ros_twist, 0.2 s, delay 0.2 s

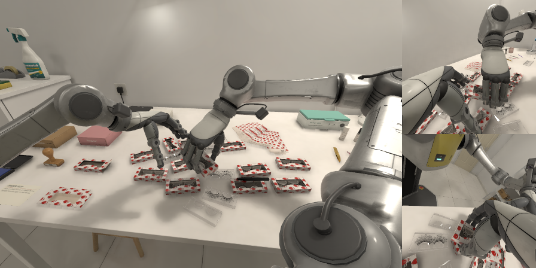R 403 -300 875, 11 0 -99, 0 100 0, 48, tips 13 18 134, 25 81 135, 6 82 135, -11 82 131. L 468 -240 918, -34 -33 -88, -46 88 -15, 104, tips 9 10 133, 25 -112 135, 6 -113 135, -11 -113 131. Camera 124 -59 1190, 67 -54 -51, -63 -78 0

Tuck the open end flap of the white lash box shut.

right_twist: {linear: {x: 0.000, y: 0.000, z: 0.000}, angular: {x: 0.00, y: 0.00, z: 0.00}}
right_gripper: {position: 0.033}
right_thumb: {thumb_x: 0.000, thumb_y: 0.000, thumb_z: 0.000}
right_index: {index_x: 0.000, index_y: 0.000, index_z: 0.000}
right_middle: {middle_x: 0.000, middle_y: 0.000, middle_z: 0.000}
right_ring: {ring_x: 0.000, ring_y: 0.000, ring_z: 0.000}
left_twist: {linear: {x: 0.010, y: -0.002, z: -0.045}, angular: {x: 0.00, y: 0.00, z: 0.00}}
left_gripper: {position: 0.104}
left_thumb: {thumb_x: 0.000, thumb_y: 0.000, thumb_z: 0.000}
left_index: {index_x: 0.000, index_y: 0.000, index_z: 0.000}
left_middle: {middle_x: 0.000, middle_y: 0.000, middle_z: 0.000}
left_ring: {ring_x: 0.000, ring_y: 0.000, ring_z: 0.000}
